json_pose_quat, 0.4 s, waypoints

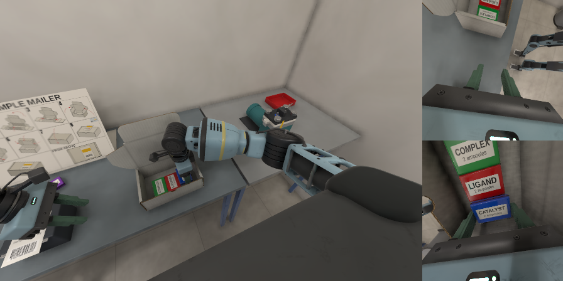R 503 -53 812, 0 0 -100, 100 4 0, 75. L 439 244 909, 2 -47 -88, -100 -5 0, 40. Base. Camera 178 -31 1333, 63 -26 -73, -39 -92 0
{"right": {"position": [0.503, -0.053, 0.812], "rotation": [0.003, 0.694, 0.720, -0.001], "gripper": 0.075}, "left": {"position": [0.439, 0.244, 0.909], "rotation": [0.167, 0.701, -0.670, 0.177], "gripper": 0.040}, "base": [0.000, 0.000, 0.000]}

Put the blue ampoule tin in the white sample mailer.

{"right": {"position": [0.503, -0.047, 0.798], "rotation": [0.003, 0.694, 0.720, 0.000], "gripper": 0.064}}
